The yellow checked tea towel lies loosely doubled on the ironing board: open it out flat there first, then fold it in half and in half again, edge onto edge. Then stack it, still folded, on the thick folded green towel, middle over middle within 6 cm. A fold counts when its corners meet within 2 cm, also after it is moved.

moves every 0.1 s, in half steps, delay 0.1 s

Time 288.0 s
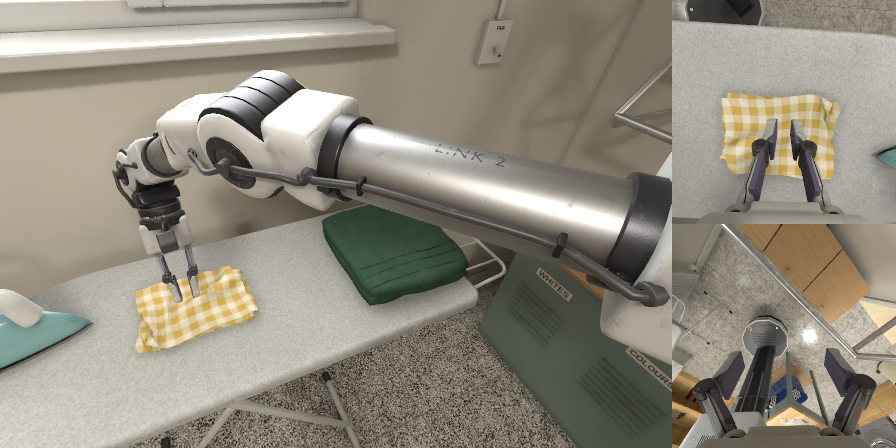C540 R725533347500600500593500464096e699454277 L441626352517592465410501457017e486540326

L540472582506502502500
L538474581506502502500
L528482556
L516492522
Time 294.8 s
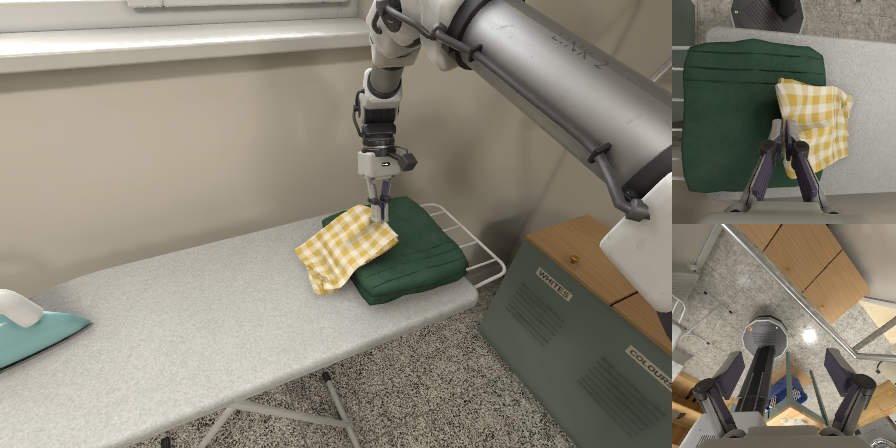C540 R725533347500600500593500464096e699454276 L531617395509592461409492460003e528512359

L567510524
L557510520504500501500
L549512516
L545514515
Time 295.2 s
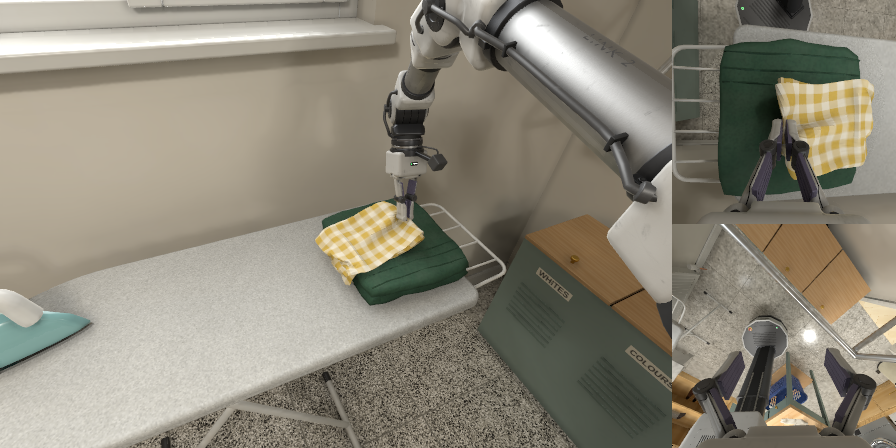C540 R725533347500600500593500464096e698454276 L545620401507592462409490460003e541514364

L544516517503500500500
L542518516503500503500
L545518515
L542516513
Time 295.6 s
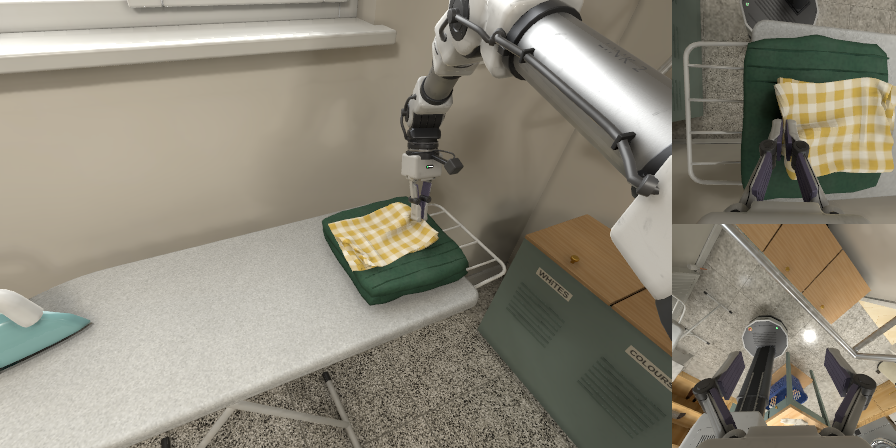C540 R725533347500600500593500464096e698454276 L554623405506593463409490460003e550517367

L527508508503500500500
L510502501
hold
hold
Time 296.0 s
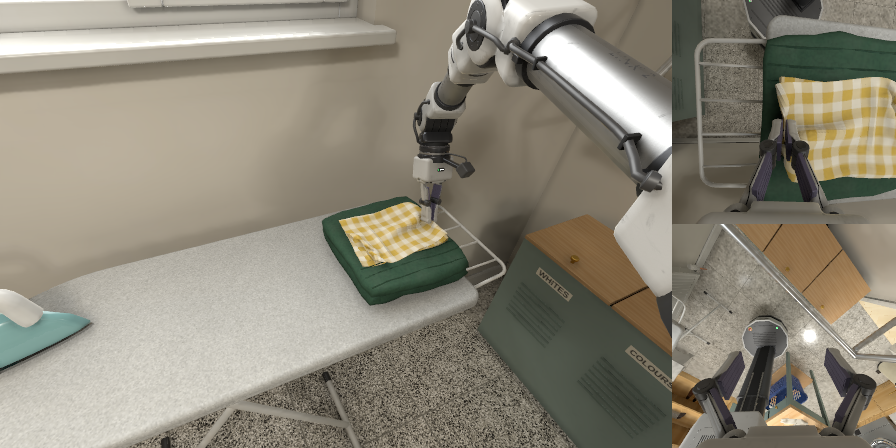C540 R725533347500600500593500464096e698454276 L560626407505593464409489460003e555520368

hold
hold
hold
L498498499
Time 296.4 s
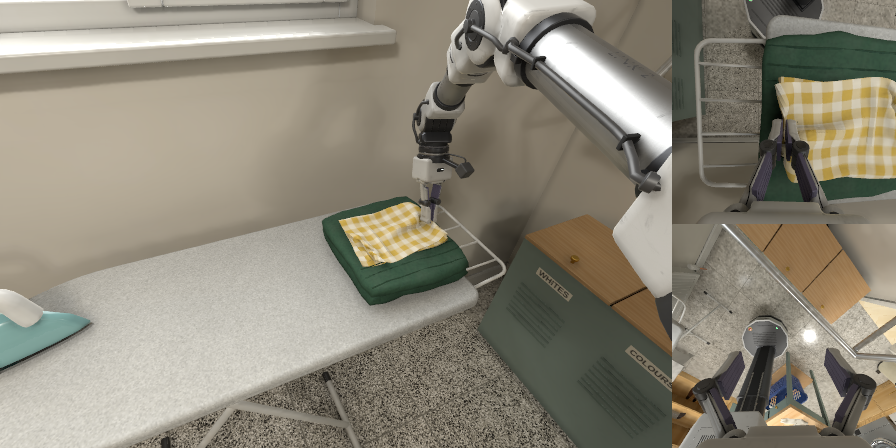C540 R725533347500600500593500464096e698454276 L560626407505593465409490460003e555520368

hold
hold
hold
hold
